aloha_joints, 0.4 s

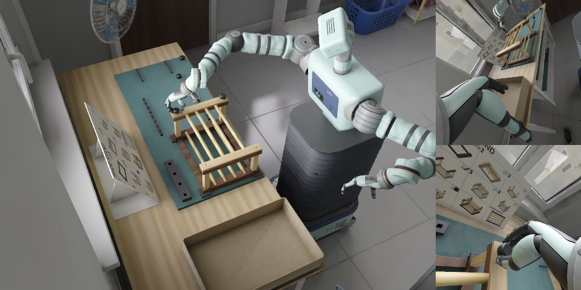R joints 99 52 -77 71 91 -94 102, 694 -236 203, 0 0 -100, 87 -50 0, 24, tips 12 21 104, 18 57 105, 3 58 104. L joints 123 144 -95 118 154 -95 -10, 299 463 281, 0 0 -100, -76 64 0, 81, tips 13 10 103, 18 -89 104, 3 -90 105. Torso joints 188. Base. Camera 1096 982 1489, -29 -58 -76, -90 43 1
[2.141, 2.512, -1.654, 2.054, 2.694, -1.660, -0.181, 1.00, 0.013, 0.010, 0.103, 0.018, -0.089, 0.104, 0.003, -0.090, 0.105, 1.733, 0.910, -1.338, 1.239, 1.584, -1.638, 1.775, 0.30, 0.012, 0.021, 0.104, 0.018, 0.057, 0.105, 0.003, 0.058, 0.104, 0.188, 0.000, 0.000, 0.000]

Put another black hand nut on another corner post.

[2.141, 2.512, -1.653, 2.055, 2.693, -1.659, -0.179, 1.00, 0.013, 0.010, 0.103, 0.018, -0.089, 0.104, 0.003, -0.090, 0.105, 1.659, 1.110, -1.288, 1.396, 1.582, -1.557, 1.620, 0.47, 0.013, 0.013, 0.104, 0.018, 0.066, 0.105, 0.003, 0.065, 0.104, 0.188, 0.000, 0.000, 0.000]
